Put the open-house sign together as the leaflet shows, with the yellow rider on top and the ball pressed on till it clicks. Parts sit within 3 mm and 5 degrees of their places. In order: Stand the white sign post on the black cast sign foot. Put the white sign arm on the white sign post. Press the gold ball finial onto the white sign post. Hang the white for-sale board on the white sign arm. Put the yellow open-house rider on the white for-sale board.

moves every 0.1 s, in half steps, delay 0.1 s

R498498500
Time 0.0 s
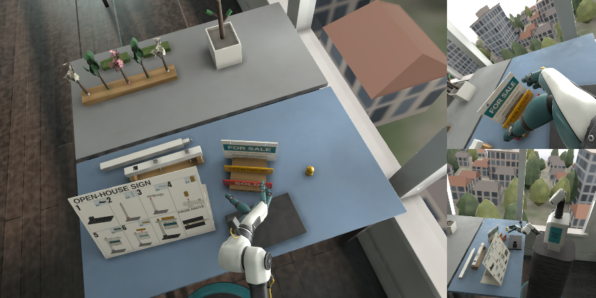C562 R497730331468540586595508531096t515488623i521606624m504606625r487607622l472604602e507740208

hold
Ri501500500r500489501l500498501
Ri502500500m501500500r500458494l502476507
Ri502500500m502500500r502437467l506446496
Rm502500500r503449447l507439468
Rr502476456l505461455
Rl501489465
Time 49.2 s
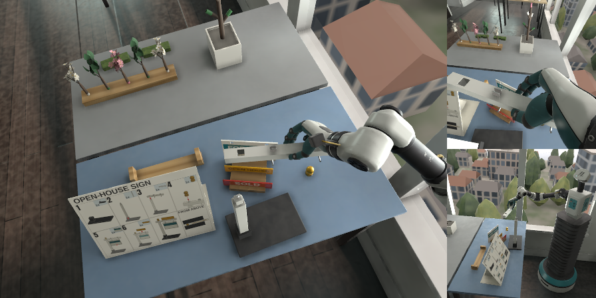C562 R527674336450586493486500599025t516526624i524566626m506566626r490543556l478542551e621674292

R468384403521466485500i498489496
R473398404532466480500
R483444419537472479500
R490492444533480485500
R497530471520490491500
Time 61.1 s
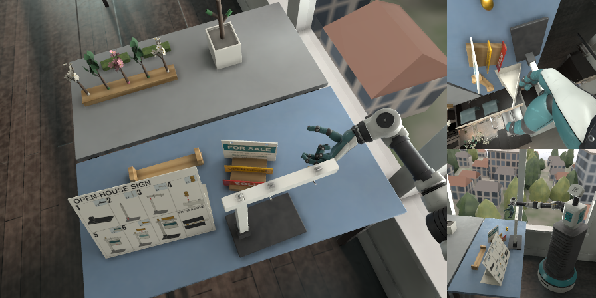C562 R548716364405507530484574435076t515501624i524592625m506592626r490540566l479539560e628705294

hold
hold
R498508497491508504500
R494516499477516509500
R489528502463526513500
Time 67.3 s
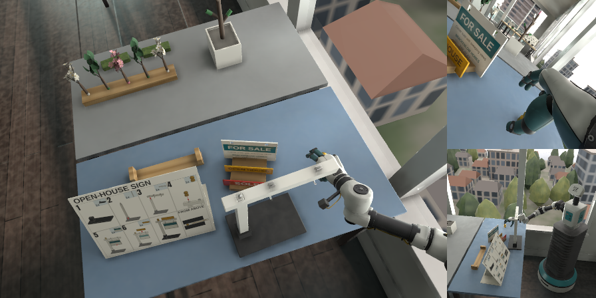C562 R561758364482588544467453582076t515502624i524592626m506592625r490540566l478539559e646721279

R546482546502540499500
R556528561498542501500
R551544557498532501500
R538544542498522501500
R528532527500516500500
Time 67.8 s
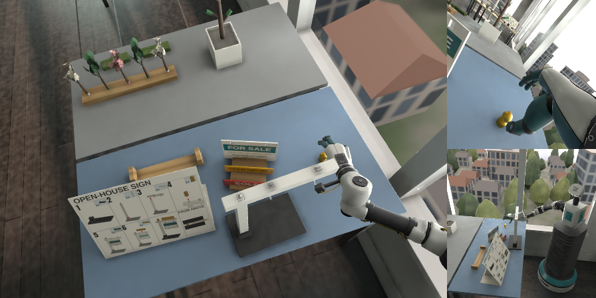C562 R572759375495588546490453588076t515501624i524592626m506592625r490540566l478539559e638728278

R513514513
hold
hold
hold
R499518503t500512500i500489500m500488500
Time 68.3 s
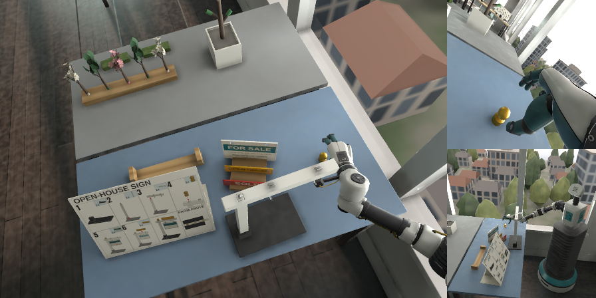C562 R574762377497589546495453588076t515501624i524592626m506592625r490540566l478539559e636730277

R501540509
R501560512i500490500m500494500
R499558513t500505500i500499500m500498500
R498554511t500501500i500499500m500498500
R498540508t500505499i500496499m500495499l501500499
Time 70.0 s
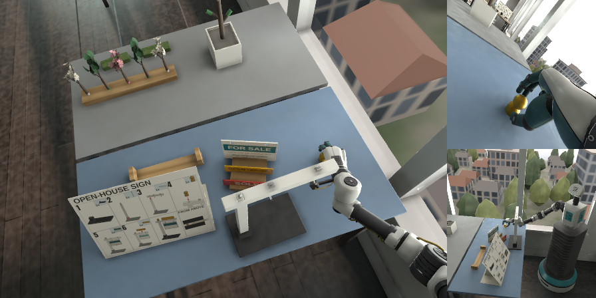C562 R574778381497589546495453588035t515521624i524571626m506571625r490540566l479539559e626738273

Rt500504500i500494500m500495500
Rt500505500i500494500m500495500
Rt500501500i500498500m500499500
Rt501508498i499495498m500496498r500500499l500500499
Rt501516496i499492497m500493497r500500497l500500497
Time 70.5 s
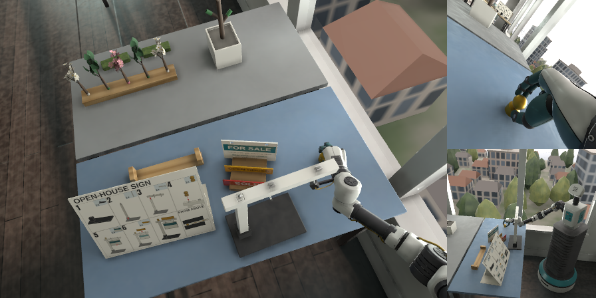C562 R574778381497588546495453588029t515523625i524567626m506568626r490540566l479539559e626738273

Rt502520494i499489496m500491496
Ri499491497r500500497
Rt502518495i498490497m500491497r500500497l501501498
Rl501501498
R502490499r500500497l501501498
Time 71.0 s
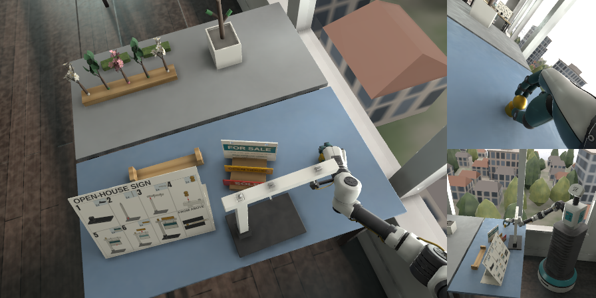C562 R574778381497589546495454588023t515527624i524565625m506566625r490540561l479540555e626738273

R502474499l500500498
R499454498r500501497l500500498
R499434498
R501430497t501518495r500501498l500501498
R501436497
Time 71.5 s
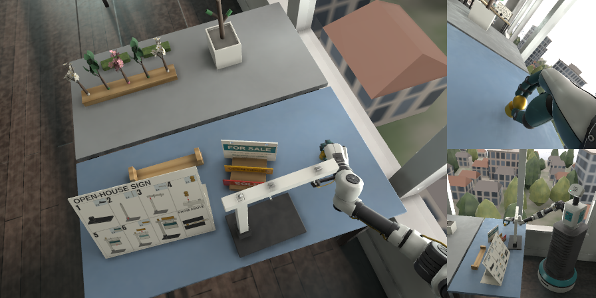C562 R574770381497588546495453588023t515527624i523565625m506565625r490541558l479540553e630734276

R501456497
Rr499501499l500501499
hold
hold
hold
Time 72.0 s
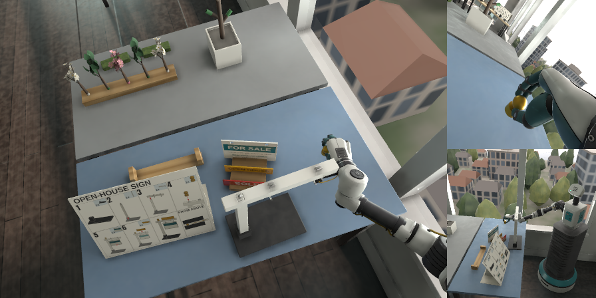C562 R574763381497589546495453588023t515527624i523565625m506565625r490542556l478542551e632731277

R493470507498492501500
R486444519496484501500
R475406531493474500500
R471386535488468501500
R466362531489462502500
R464354525489460502500
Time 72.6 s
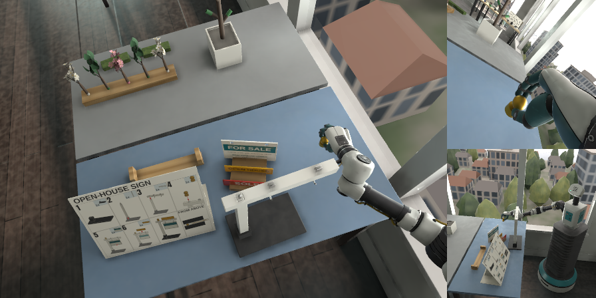C562 R569746388489591540479459589023t515527624i523565625m506565625r490542556l478542551e633718287

R461352510491458504500
R455354495492456506500
R446362471496454505500
R438370453501454504500
R429384435502454503500
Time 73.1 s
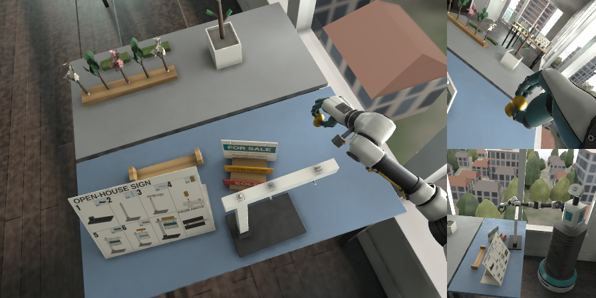C562 R557713387474593527450463578023t515527624i523565625m506565625r490542556l478542551e628704294

R423394424503456501500
R418402413504458499500
R418410409506460501500
R417416404506460501500
R418422401504462502500
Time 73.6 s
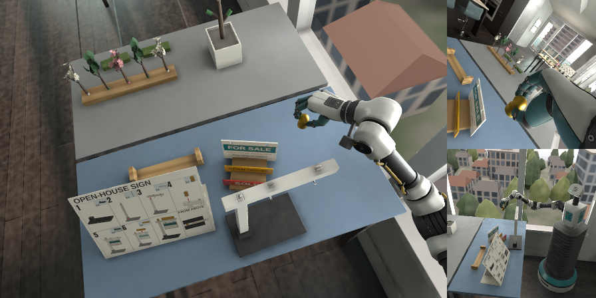C562 R536688366464591519425460552023t515527624i523565625m506565625r490542556l478542551e613703297

R417424397504462502500
R417426394504462502500
R417430394503462501500
R418434391501462502500
R416436388501462502500
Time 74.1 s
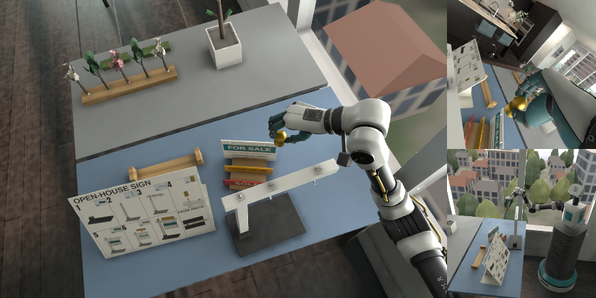C562 R518673343459591511414458528023t515527624i523565625m506565625r490542556l478542551e588701295

R417442387501464502500
R419450386503464501500
R422462391501464502500
R439490411501470502500
R456520436500480500500
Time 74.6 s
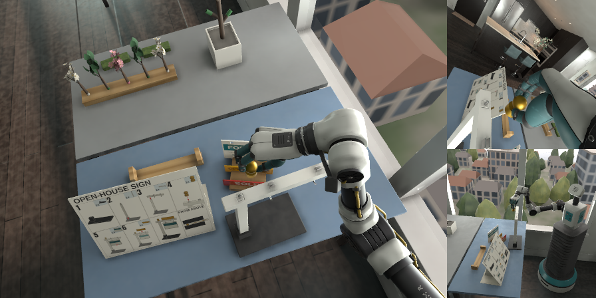C562 R498662317457590499410457500023t515527624i523565625m506565625r490542556l478542551e566696286

R479540466500490500500
R493540486
R502524496
R502508496
hold
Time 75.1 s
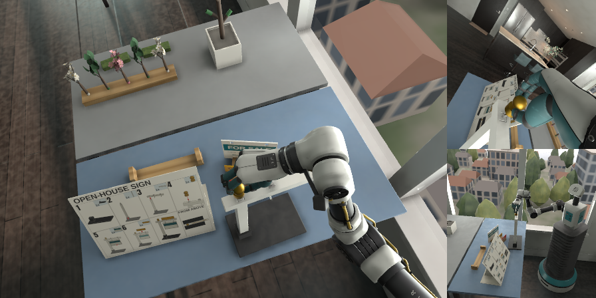C562 R494670311457590496410457494023t515527624i523565625m506565625r490542556l478542551e567703285

R499496496
hold
R501500497
R502506496502500499500
R502510496503500498500
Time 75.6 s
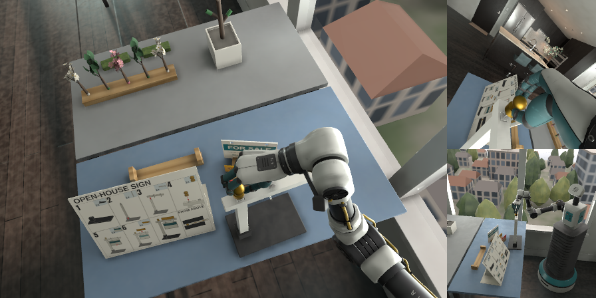C562 R494671311457590496410457494023t515527624i523565625m506565625r490542556l478542551e567704285

R501508494
R499506496
R499506496
R501504497
hold
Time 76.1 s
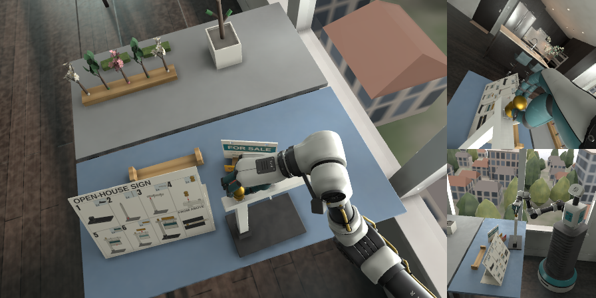C562 R494673310457590498410457494023t515527624i523565625m506565625r490542556l478542551e568705285

hold
hold
R501488497
R501476497
R502476496
R504486495500502500500
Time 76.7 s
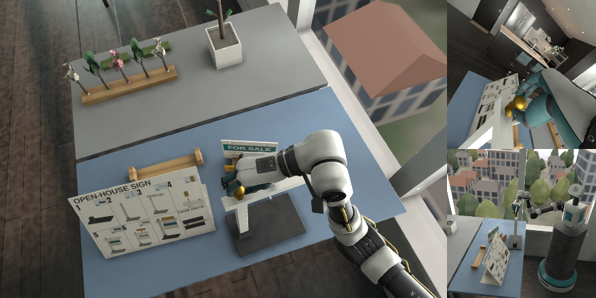C562 R494671311458591497410458494023t515527624i523565625m506565625r490542556l478542551e566703285

hold
hold
Rt502518495i499491498r500501499
hold
hold
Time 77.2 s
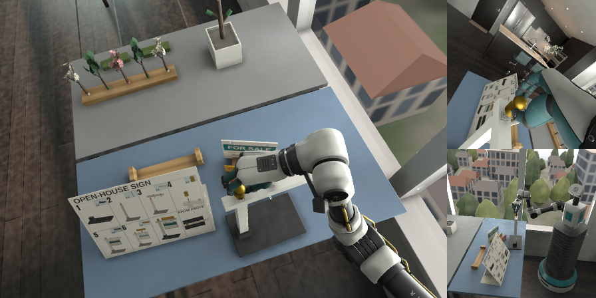C562 R494670311458591498410458495023t515527624i524565625m506565625r490543556l478542551e567703285

hold
hold
R501496494
hold
R501496494
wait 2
R501500497
R500506500498500501500
R500508500
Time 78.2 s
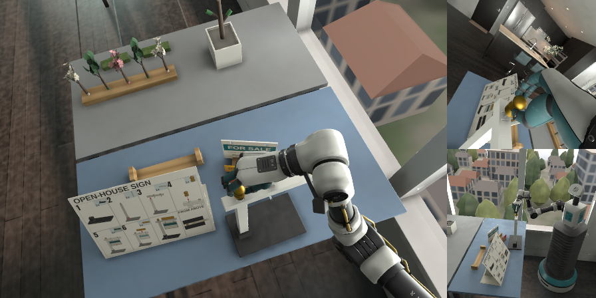C562 R494671310458591497410458494023t515527624i524565625m506565625r490543556l478542551e567704285

R502508499
R502506496
R501506494
R499502496
hold
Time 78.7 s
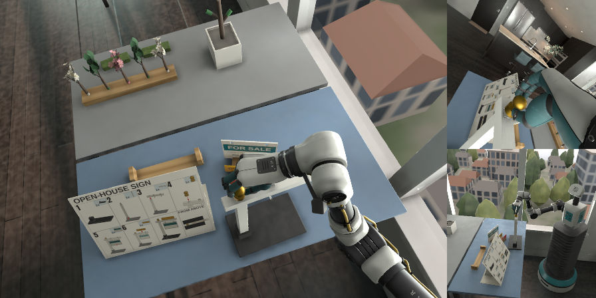C562 R494673310457590497410457495023t515527624i524565625m506565625r490543556l478542551e568706285

hold
hold
R501500497
R501506497498500501500
R501510497
R501510497
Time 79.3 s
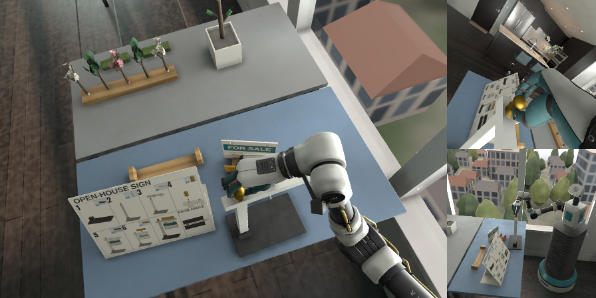C562 R494675311457590496410457495023t515527624i524565625m506565625r490543556l478542551e569707285

R501508497
R501508497
hold
hold
R499500498
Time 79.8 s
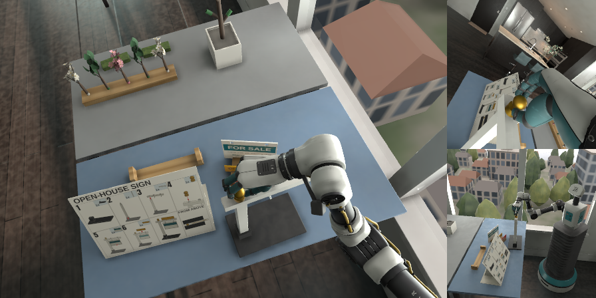C562 R494676311456590496410456495023t515527624i524565625m506565625r490543556l478542551e570708285

R499496498
R499492496
R501488494
hold
R502488496501500502500
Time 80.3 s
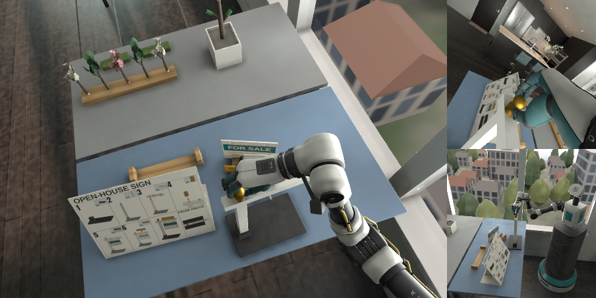C562 R494675311457590496410457495023t515526624i524564625m506565625r490543556l478542551e569707285

hold
hold
hold
Rt502518495m499493497
R501498494t501509498i500496499m500496499
R501500494t500499500i500501500m501500500
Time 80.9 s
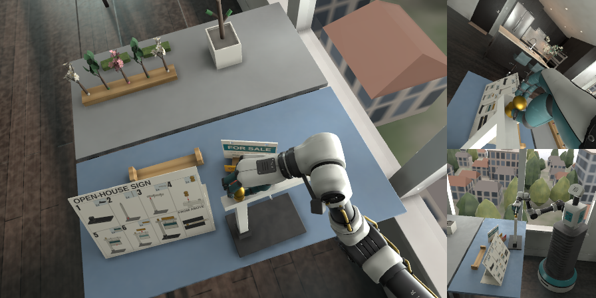C562 R494675311456590496410456495023t515526624i524564625m506565625r490543556l478542551e570707285

Rt500498500i500503500m501502500
Rt500496500i500505500m500505500
Rt500489500i500513500m499513500r500498502l500499502
Rt500485500i500514500m500514500r500499503l500499503
Rt500489500r500498507l501498506
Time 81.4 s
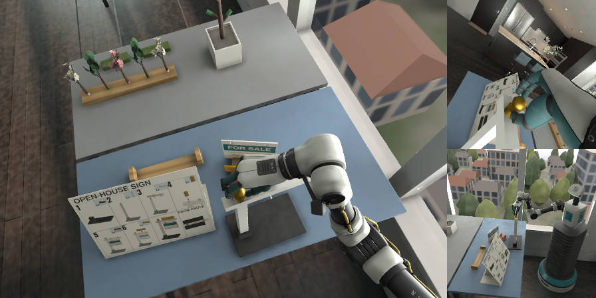C562 R494675311456590496410456495047t515515624i524577626m506577625r490541557l478541552e570707285

Rt500497500l500499503
hold
Rr500500502l500500502
Rr500500502
R503484498t500505500i500498500m500499500r500500503l501499503
R509460499t500510500i499496500m500497500r500500501l501499501
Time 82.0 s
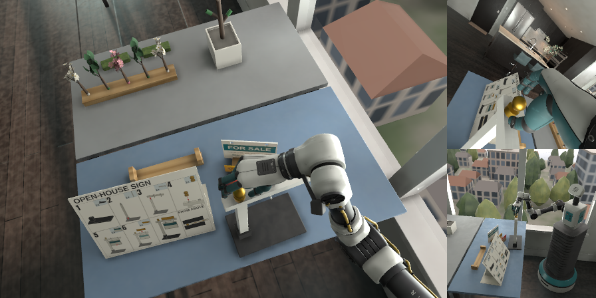C562 R494675311457590496410456495053t515513624i524581625m507581625r490540565l478540558e570707285

R514436500t500504500i500498500m500498500r500500501l501499502
R520420501t500498500r500500501
R532424519494506499500i500501500
R551442550484516499500
R567480583476526500500
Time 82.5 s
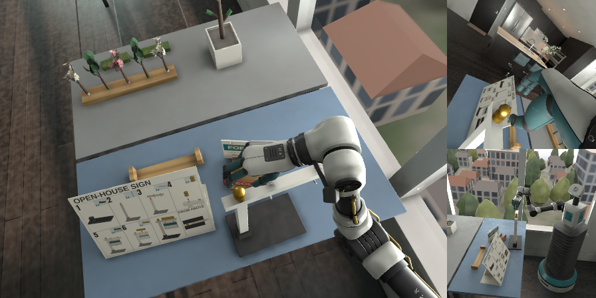C562 R500660315457590494410457501049t515515624i524579625m507579625r490540566l479539560e569695288

R572522601470532502500
R570558605468536500500
R566576603468536500500
R560582595471536500500
R558588591472536502500
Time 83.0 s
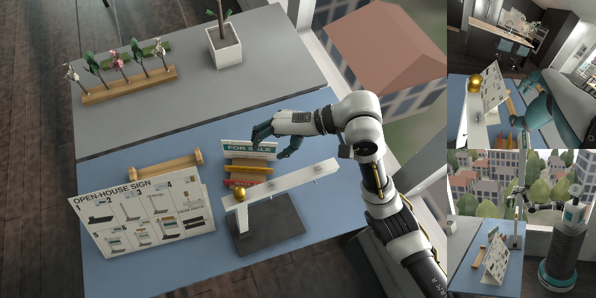C562 R516672340454587484415461536050t515514624i523579625m507579625r490540566l479539560e591699296

R558592588472536502500
R560596587472536502500
R559600586472536502500
R554602579475536503500
R554606575475540503500
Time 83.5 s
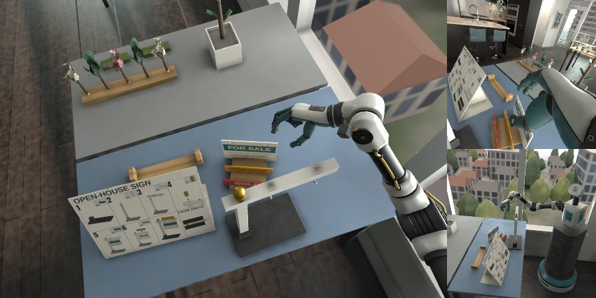C562 R529696361447582479431472567050t515514624i523579625m507579625r490540566l479539560e611704297

R553610570476542504500
R548614566476544504500
R542620561477546506500
R531624552479548505500
R519632542480552506500
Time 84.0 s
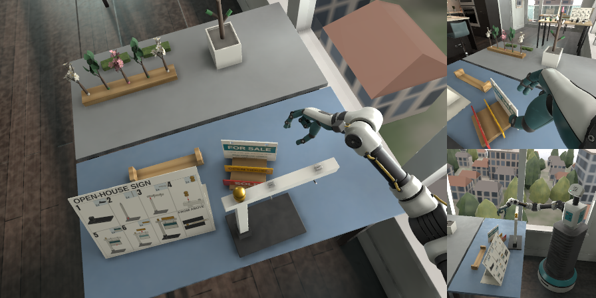C562 R540725378436576484461486591050t515514624i523579625m507579625r490540566l479539560e619711294

R498628528482554505500
R476620511485554506500
R460598498487548506500
R454572490491538504500
R456546489495530503500
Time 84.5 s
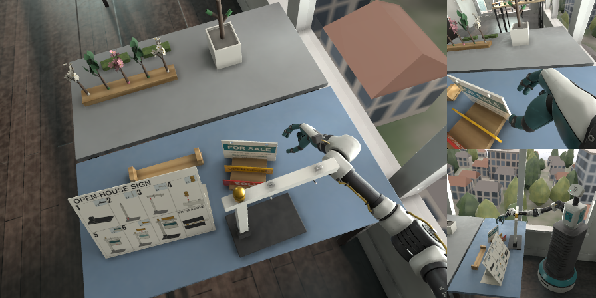C562 R535752382430571502501498600050t515514624i523579625m507579625r490540566l479539560e609726286

R463528489497520502500
R476516490498512501500
R488504494498506501500
hold
hold
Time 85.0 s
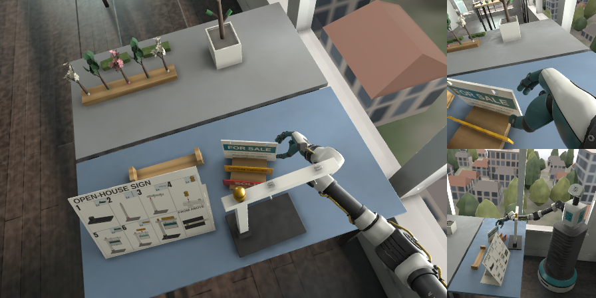C562 R530756381430571507511500599050t515514624i523579625m507579625r490540566l479539560e602730283

hold
R487508499t500506500i500494500m500495500
R474522501502500499500t500502500i500499500m500499500
R461534500t500509499i500496500m500497500r500500499l500500499
R461534500t500505500i500495500m500495500r500500499l500501500
R467528501i500495500m500495500r500501500
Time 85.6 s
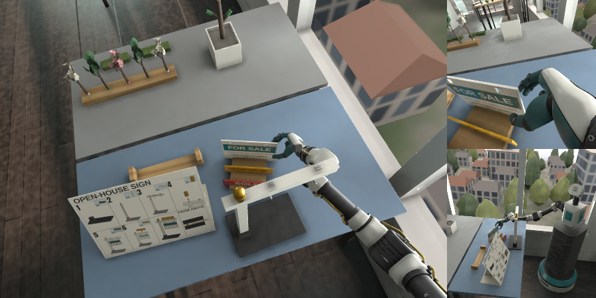C562 R524761382430571508511500599041t515520624i523575625m507576625r490540566l479539559e592729281

R476520500t500503500i500495500m500496500r500500501
R486508497t500504500i500496500m500496500
Rt500506499i500497499r500500499l500500499
Rt500502500i500498500r500500499l500499500
Rt500505499i500496499m500498499l500499499
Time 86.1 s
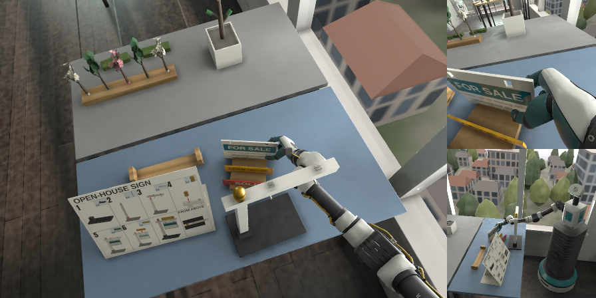C562 R520766383430571508511500599027t515527624i523568625m507569625r490540566l479540559e587728281

Rt500498500i500501500m499500500r500500501l500500501
Rt500507498i500497499m500496499r500500499l500500499
Rt499502501i500497501m500497501r500500501l501500500
Ri500497501m500496501
Rt500500502i500497501m500497501r500500501
Rt500503500i500495500m500495500
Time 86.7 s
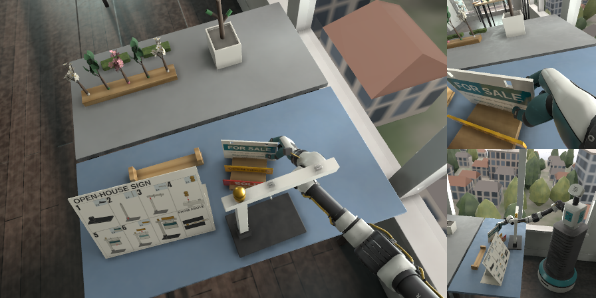C562 R520766383430571508511500599019t515530624i523564626m506564625r490540566l479539559e587728281

Rt500505500i500494500m500495500
Rt500506500i500494500m500495500
Rt500505500i500494500m500495500
Rt500505500i500494500m500495500
Rt500505500i500494500m500494500
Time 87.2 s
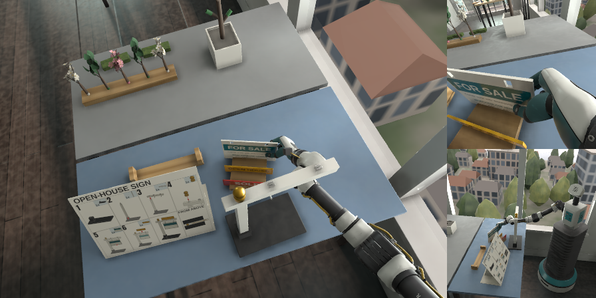C562 R520766383430571508511500599005t515537625i524556626m506557626r490540566l479539559e587728281

Rt500501500i500498500m500494500
Rt501513495i498493497m500495497r500500499
Rt503526488i497487493m499491493r500500497l500500498
Rt505536481i496485492m498487491l500500497
Rr500500497
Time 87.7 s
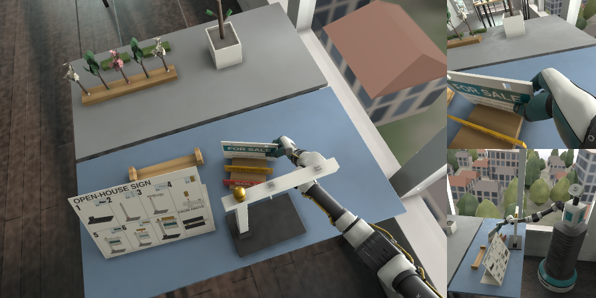C562 R520766383430571508511500599000t515538624i524552626m507553625r490540564l479539558e587728281

Rt504533483i496482491m498485492r500500497l501501497
R502488496i500481491r500500497
R502478496r500500497l501501498
R502462496i494484492r500500497l500500498
R502450496
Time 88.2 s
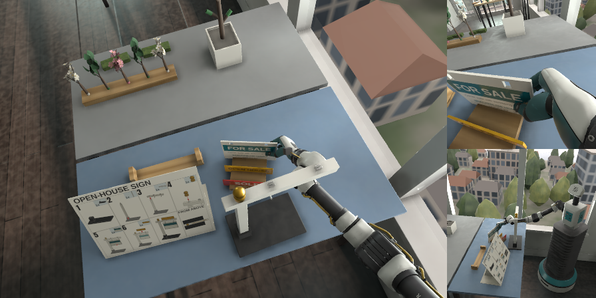C562 R520764383430571508511500599000t516539624i526552625m506553625r490540560l479540554e588728281

R502446496i493484493r500501497l500500498
R501452497
R499466496
R501480497t506534483i495483492r499501499l500501499
R501490497501500502500
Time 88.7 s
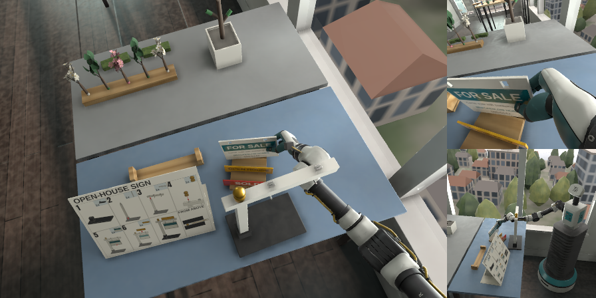C562 R520755382430571508511500599000t514539624i523552626m506553625r490541557l479540552e590727282

hold
Rt507534483r500502499l500501499
R504492495
R515478494501500509500
R530462491503500515500
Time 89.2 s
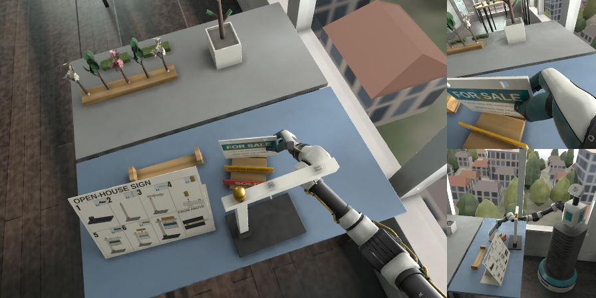C562 R520754382430571508511500599000t514539624i525552626m506553625r490543556l478542551e592728282

R543450478502496518500
R545444459502490518500
R531450442500482514500
R511464434500476510500
R495476443498476508500i493482491
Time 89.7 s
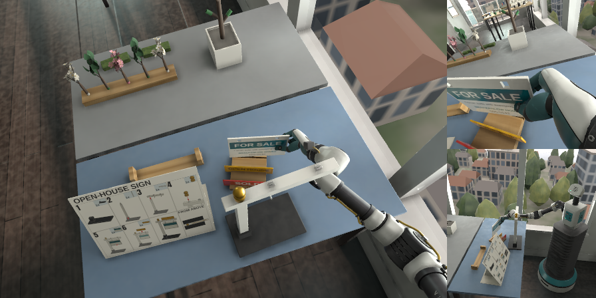C562 R528743375421561504504499600000t514539624i525552626m506553625r490543556l478542550e615729283

R488484457499480506500
R491488477
hold
R502496496500498500500
hold
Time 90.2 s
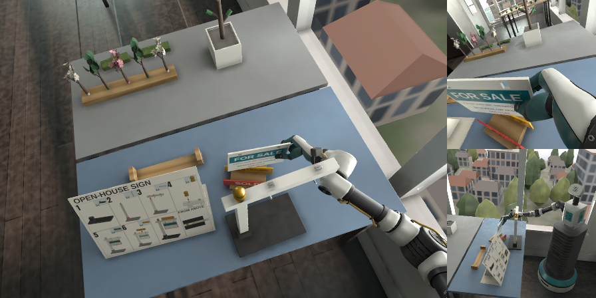C562 R526741368419559495494500600000t514539624i526551625m506553625r490543556l478542550e619728284

hold
hold
Rt508534483i493482491 B499498495
B495493482
B490486463
